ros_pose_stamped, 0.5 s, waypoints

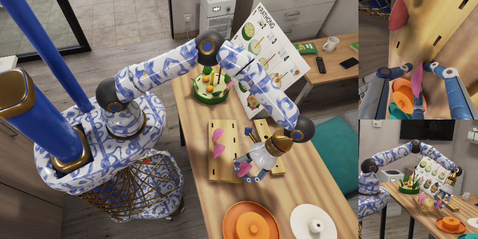R 341 -374 58, -46 9 -88, 75 -50 -44, 27, tips 0 -22 147, 18 10 147, -18 11 147. Base. Camera 55 -512 795, 23 49 -84, 88 -48 -4
pose: {position: {x: 0.3412, y: -0.3736, z: 0.0583}, orientation: {x: -0.846, y: -0.475, z: 0.182, w: 0.157}}
gripper: {position: 0.0267}
thumb: {thumb_x: 0.0000, thumb_y: -0.0220, thumb_z: 0.1467}
index: {index_x: 0.0183, index_y: 0.0104, index_z: 0.1465}
middle: {middle_x: -0.0182, middle_y: 0.0107, middle_z: 0.1467}
base: {forward: 0.0000, left: 0.0000, turn_left: 0.000}

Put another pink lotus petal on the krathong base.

pose: {position: {x: 0.3412, y: -0.3735, z: 0.0583}, orientation: {x: -0.846, y: -0.475, z: 0.183, w: 0.156}}
gripper: {position: 0.0167}
thumb: {thumb_x: 0.0000, thumb_y: -0.0170, thumb_z: 0.1467}
index: {index_x: 0.0143, index_y: 0.0084, index_z: 0.1465}
middle: {middle_x: -0.0142, middle_y: 0.0077, middle_z: 0.1467}
base: {forward: 0.0001, left: 0.0000, turn_left: 0.000}
